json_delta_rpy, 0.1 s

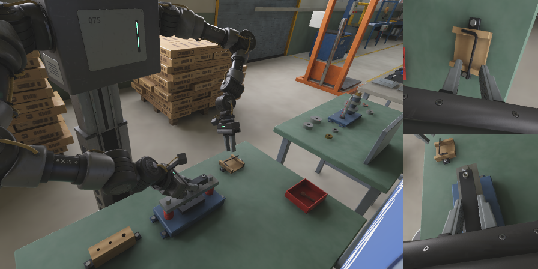R 485 -11 124, 14 76 -64, 98 -19 0, 24. L 427 318 62, 45 -25 -86, -84 22 -50, 30. Base. Camera 828 -402 670, -52 65 -55, 75 66 6

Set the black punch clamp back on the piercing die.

{"right": {"position": {"x": -0.7, "y": -0.7, "z": -2.2}, "grip": 0.00}}
